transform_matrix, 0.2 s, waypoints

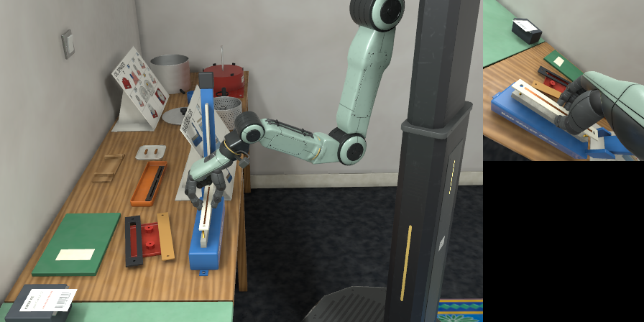R 385 435 129, 3 1 -100, 82 57 3, 20, tips 19 36 148, 31 75 150, 9 76 149, -13 51 67. Base. Camera -492 1414 941, 54 -71 -46, -81 -59 -4
matrix: -0.567 0.823 0.027 0.385 0.824 0.567 0.014 0.435 -0.004 0.030 -1.000 0.129; gripper: 0.020; thumb: 0.019 0.036 0.148; index: 0.031 0.075 0.150; middle: 0.009 0.076 0.149; ring: -0.013 0.051 0.067
base: 0.000 0.000 0.000

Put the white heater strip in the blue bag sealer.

matrix: -0.560 0.827 0.039 0.388 0.828 0.560 0.028 0.433 0.001 0.048 -0.999 0.126; gripper: 0.005; thumb: 0.022 0.060 0.140; index: 0.029 0.062 0.146; middle: 0.008 0.064 0.144; ring: -0.013 0.051 0.068
